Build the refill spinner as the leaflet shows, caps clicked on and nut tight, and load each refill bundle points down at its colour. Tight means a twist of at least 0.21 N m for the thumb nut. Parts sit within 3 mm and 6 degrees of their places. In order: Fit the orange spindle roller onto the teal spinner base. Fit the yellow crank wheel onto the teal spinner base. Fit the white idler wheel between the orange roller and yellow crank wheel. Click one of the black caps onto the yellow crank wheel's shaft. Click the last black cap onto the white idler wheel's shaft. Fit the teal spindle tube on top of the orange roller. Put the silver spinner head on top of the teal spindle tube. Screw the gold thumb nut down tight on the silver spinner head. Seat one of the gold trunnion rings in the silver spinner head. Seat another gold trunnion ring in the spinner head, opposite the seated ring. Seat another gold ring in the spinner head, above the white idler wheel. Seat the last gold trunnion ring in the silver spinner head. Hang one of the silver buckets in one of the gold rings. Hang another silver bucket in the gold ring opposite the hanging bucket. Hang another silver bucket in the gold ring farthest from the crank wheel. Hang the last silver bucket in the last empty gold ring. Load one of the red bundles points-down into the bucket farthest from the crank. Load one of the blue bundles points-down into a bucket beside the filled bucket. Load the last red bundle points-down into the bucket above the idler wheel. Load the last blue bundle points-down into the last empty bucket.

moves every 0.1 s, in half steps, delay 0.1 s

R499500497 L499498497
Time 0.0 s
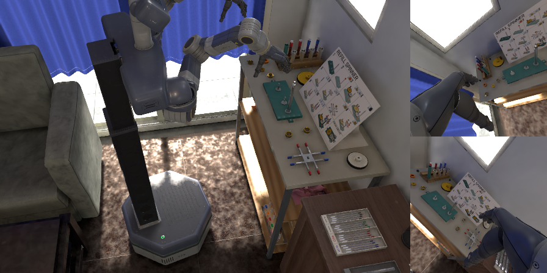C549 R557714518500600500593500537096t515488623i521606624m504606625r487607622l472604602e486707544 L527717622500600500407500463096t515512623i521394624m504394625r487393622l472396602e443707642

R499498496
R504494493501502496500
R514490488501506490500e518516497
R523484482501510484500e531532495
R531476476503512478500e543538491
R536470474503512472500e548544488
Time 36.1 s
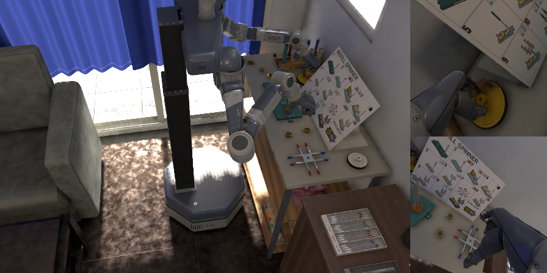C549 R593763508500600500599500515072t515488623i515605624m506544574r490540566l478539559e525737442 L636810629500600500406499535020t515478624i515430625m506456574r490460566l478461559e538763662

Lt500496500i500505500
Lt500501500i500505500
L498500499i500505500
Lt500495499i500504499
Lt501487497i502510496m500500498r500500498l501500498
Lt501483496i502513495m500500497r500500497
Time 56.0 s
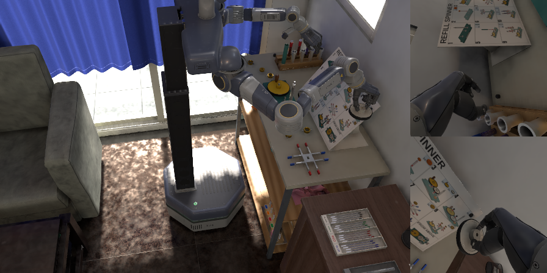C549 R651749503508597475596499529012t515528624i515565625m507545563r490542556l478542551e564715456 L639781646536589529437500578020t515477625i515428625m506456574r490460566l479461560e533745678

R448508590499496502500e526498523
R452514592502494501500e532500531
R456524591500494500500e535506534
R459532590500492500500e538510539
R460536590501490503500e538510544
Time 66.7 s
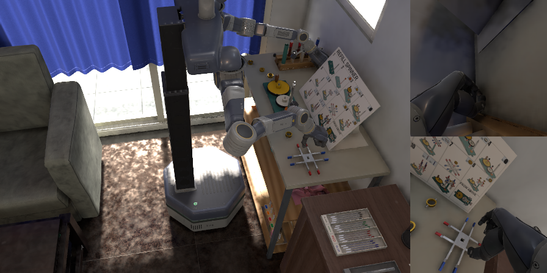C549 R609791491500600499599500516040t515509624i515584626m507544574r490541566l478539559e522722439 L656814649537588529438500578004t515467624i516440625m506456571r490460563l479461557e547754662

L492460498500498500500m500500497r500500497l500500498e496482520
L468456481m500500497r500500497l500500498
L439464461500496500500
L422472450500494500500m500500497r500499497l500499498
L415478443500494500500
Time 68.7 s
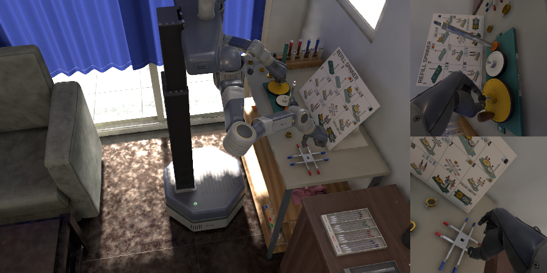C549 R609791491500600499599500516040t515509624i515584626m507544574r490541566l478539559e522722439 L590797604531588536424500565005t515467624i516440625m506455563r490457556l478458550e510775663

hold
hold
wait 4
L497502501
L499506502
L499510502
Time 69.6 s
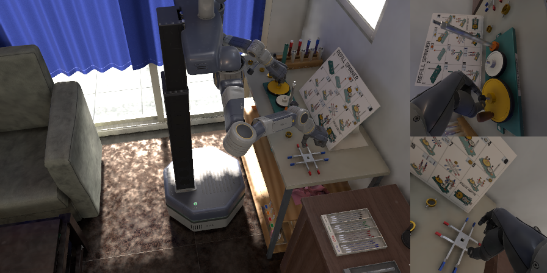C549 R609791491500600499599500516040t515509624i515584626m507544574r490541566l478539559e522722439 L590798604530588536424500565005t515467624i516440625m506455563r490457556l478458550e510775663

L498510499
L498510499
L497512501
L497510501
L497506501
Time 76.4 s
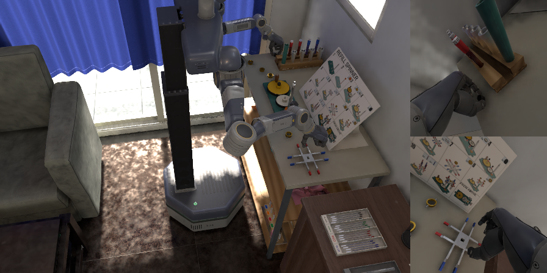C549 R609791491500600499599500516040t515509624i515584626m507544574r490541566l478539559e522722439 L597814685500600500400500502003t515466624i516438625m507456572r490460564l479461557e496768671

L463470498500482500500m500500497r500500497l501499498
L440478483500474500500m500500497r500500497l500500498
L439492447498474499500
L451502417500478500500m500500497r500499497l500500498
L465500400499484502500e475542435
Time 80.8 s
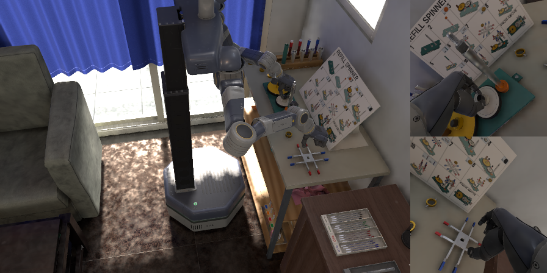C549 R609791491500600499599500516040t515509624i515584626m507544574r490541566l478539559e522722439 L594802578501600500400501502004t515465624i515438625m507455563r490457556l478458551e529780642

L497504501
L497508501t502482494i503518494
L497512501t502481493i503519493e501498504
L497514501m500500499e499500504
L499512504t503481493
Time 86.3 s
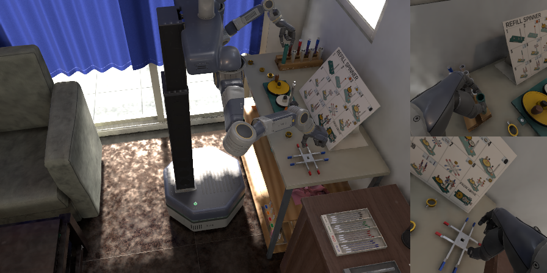C549 R609791491500600499599500516040t515509624i515584626m507544574r490541566l478539559e522722439 L605779656499588453400500501010t515471625i515436626m506456574r490460566l479461559e513771666

L498496499t502480493i503518493l501500497
L498480499t502481494m500500497r500500497
L498460499t502481494i503518493m500500497r500500497l501499497
L497440495m500500497r500500497
L497424484i502518494m500500497r500500497l500500498
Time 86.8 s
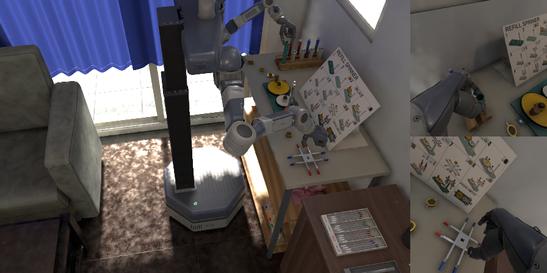C549 R609791491500600499599500516040t515509624i515584626m507544574r490541566l478539559e522722439 L605773656499588453400499501008t515470624i516438625m506456570r490460562l479461555e514770668

L494430454m500500497r500500497l500500498e517476518
L492444426e517486507
L491454411t503481494m500500497r500499498l500499498e523492499
L490456408e528492498
L491456409e534488498
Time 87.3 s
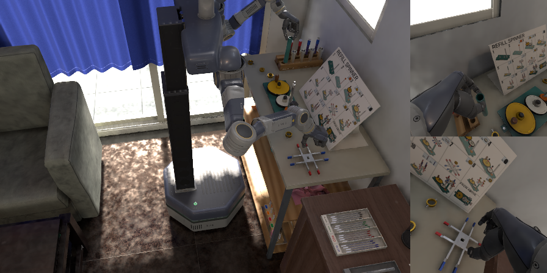C549 R609791491500600499599500516040t515509624i515584626m507544574r490541566l478539559e522722439 L603757639499588453400500501008t515469624i515437625m506456565r490459558l479460552e520765671

L491456409498502499500m500499498r499499499l500499499e540482498
L489458410e545478498
L489458410e550474495
L491456409r500499499l500499499e557468491
L491456409e563462487
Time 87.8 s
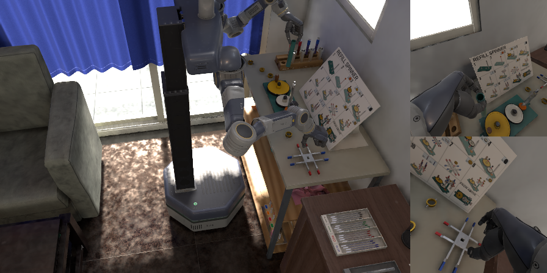C549 R609791491500600499599500516040t515509624i515584626m507544574r490541566l478539559e522722439 L601745613499588453400500502008t516469624i515437625m506455563r490458557l478459551e531759670

L490458408e567458482
L489458410e569454476
L491456411e571448468
L491456411
L489456410499500497500
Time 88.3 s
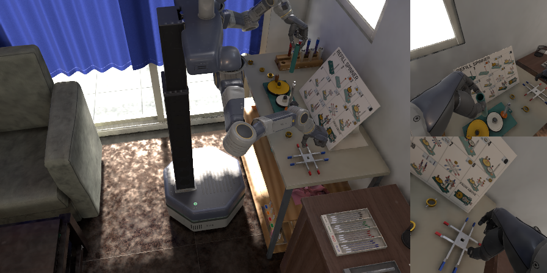C549 R609791491500600499599500516040t515509624i515584626m507544574r490541566l478539559e522722439 L599733588499588453400500502008t516469624i515437625m506455563r490458556l478458551e550747664

L488456412
L491462417
L492470428
L493494456e519478473
L495514482e502502494
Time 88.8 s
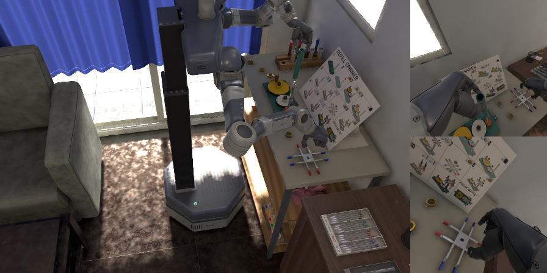C549 R609791490500600499599500516040t515509624i515584626m507544574r490541566l478539559e522722439 L597724565500588453400501502008t516469624i515437625m506455563r490458556l478458551e566733649

L496514499
L497506501
L497502501
hold
hold
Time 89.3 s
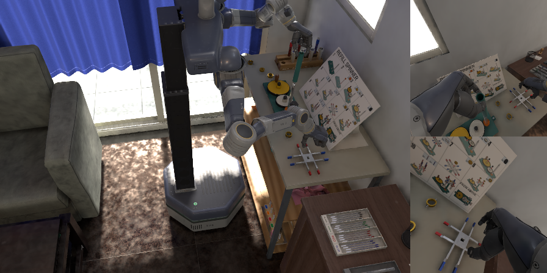C549 R609791491500600499599500516040t515509624i515584626m507544574r490541566l478539559e522722439 L597727564500588452400501502008t516469624i515437625m506455563r490458556l478458551e566733648

hold
hold
hold
hold
L497498503
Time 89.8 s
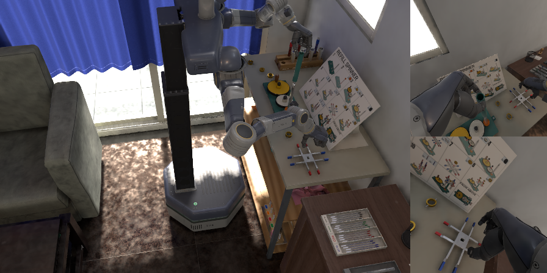C549 R609791491500600499599500516040t515509624i515584626m507544574r490541566l478539559e522722439 L597727564500588452400501502008t516469624i515437625m506455563r490458556l478458551e566733648

hold
hold
hold
L495500503503500499500
L493504502503500497500
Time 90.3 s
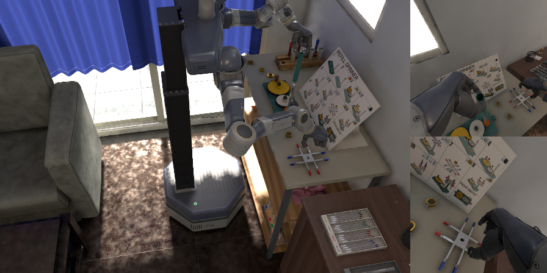C549 R609791491500600499599500516040t515509624i515584626m507544574r490541566l478539559e522722439 L597727564500588453400501502008t516469624i515437625m506455563r490458556l478458551e566734648

L493506502503500497500
L497508503
L497510503t501482494r500499500
L497510501
L497510501
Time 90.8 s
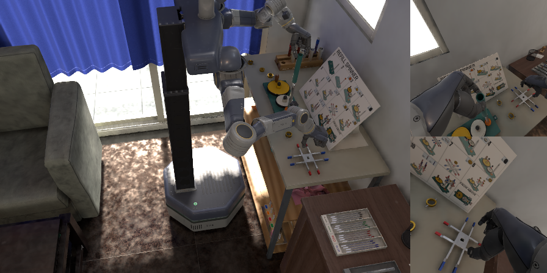C549 R609791491500600499599500516040t515509624i515584626m507544574r490541566l478539559e522722439 L597729564501589454400502502008t515469624i515437625m506455563r490457556l478458551e566734649

L497510501
L497508503
L497508503
L497510503
L497510501
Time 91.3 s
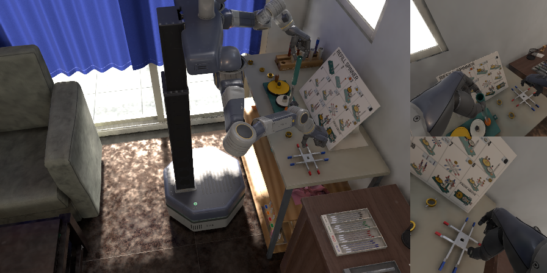C549 R609791491500600499599500516040t515509624i515584626m507544574r490541566l478539559e522722439 L597732564501589454400502502008t515469624i515437625m506455563r490457556l478458551e565737649

L497512501
L497498501
hold
hold
hold
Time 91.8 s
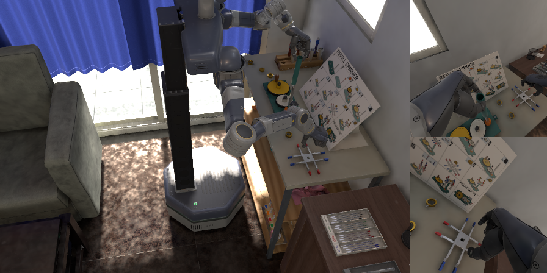C549 R609791491500600499599500516040t515509624i515584626m507544574r490541566l478539559e522722439 L597732564501589454400502502008t515469624i515437625m506455563r490457556l478458551e565737649

hold
hold
L497492501
L497484501
hold
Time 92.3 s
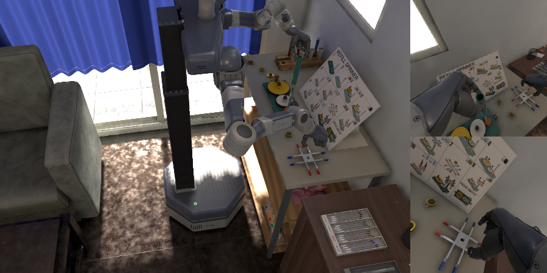C549 R609791491500600499599500516040t515509624i515584626m507544574r490541566l478539559e522722439 L597732564501589455400502502008t515469624i515437625m506455563r490457556l478458551e565737649

hold
hold
hold
hold
hold
L500504500498500499500
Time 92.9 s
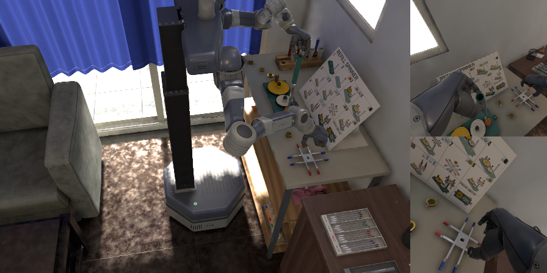C549 R609791491500600499599500516040t515509624i515584626m507544574r490541566l478539559e522722439 L597731564501589454400502502008t515469624i515437625m506455563r490457556l478458551e566736649

L500508500496500499500
L497508501
L497508503
L497508503
L497508501
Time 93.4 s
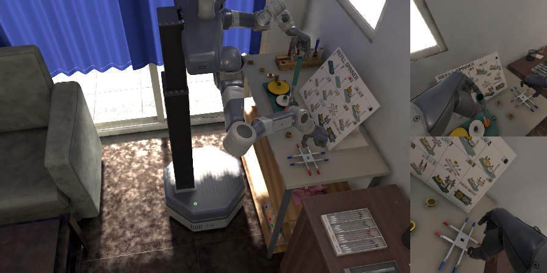C549 R609791491500600499599500516040t515509624i515584626m507544574r490541566l478539559e522722439 L597733564501588453400503502008t515469624i515437625m506455563r490457556l478458551e565738649

L497510501
L497510503
L497508503
L497506501
hold
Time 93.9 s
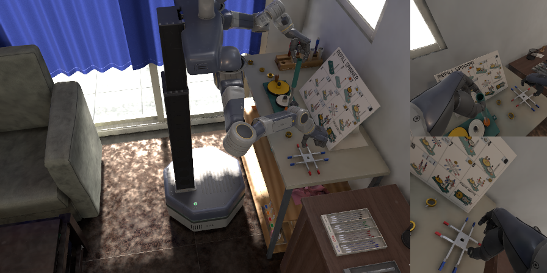C549 R609791491500600499599500516040t515509624i515584626m507544574r490541566l478539559e522722439 L597736564501588453400503502008t515469624i515437625m506455563r490457556l478458551e563741650

hold
hold
L497520503
L497544503
L497562501e472542514
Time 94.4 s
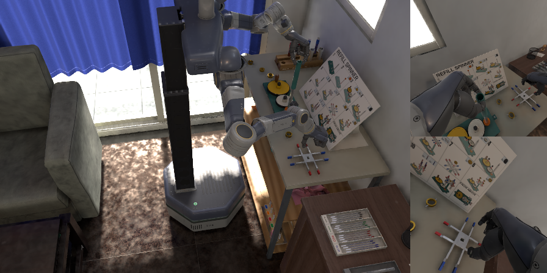C549 R609791491500600499599500516040t515509624i515584626m507544574r490541566l478539559e522722439 L597739564501588453400503502008t515469624i515437625m506455563r490457556l478458551e562743650

L497572501e465546516
L497576503
L497576503
L497574501
L497572501e458542507
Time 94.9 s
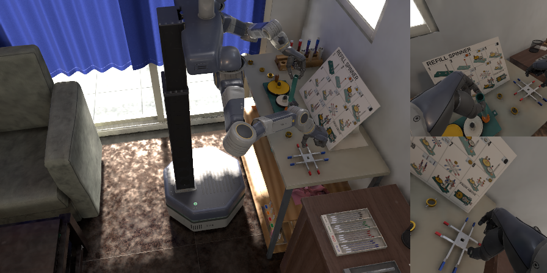C549 R609791491500600499599500516040t515509624i515584626m507544574r490541566l478539559e522722439 L597760564501588453400503502008t515469624i515437625m506455563r490457556l478458551e552756653

L497562501e464532507
L497544503
L497522503
L497506501
hold
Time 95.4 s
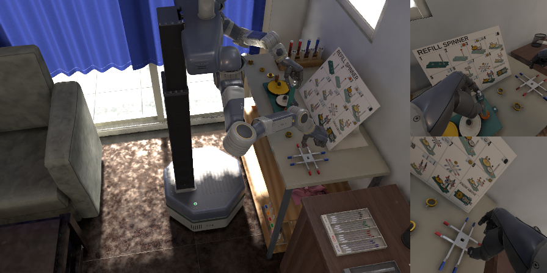C549 R609791491500600499599500516040t515509624i515584626m507544574r490541566l478539559e522722439 L597772564501588453400503502008t515469624i515437625m506455563r490457556l478458551e544765654

hold
R497516501 Lt502487496i503515495
R497538501 L497496503t501496499i501505499
R497556501 Lt500501500i500499500
R497564501 L499492504t500502500i499498500
R497556501 L498476508t500503500i500497500
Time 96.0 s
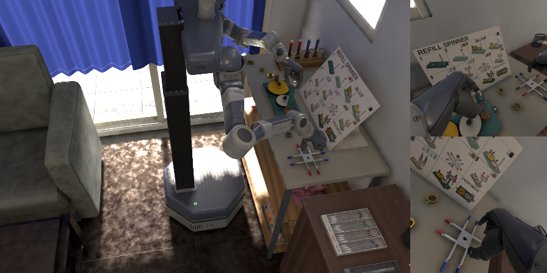C549 R609799491500600499599500516040t515509624i515584626m507544574r490541566l478539559e522728440 L597772564501588453400503502010t515471624i516436626m506455563r490457556l478458551e544765654

R497540501 L496458511t500504500i500496500
R497520501 L496438520502500501500t500511500i500488500m500502503r500502503l500502504
R497506501 L491428533504500499500m500502507r500501503l500501503e530454518
L475456559506500500500m500502508r500502507l501502506e495472536
L460494584510498501500m500500506r500500504l501501503e455500549
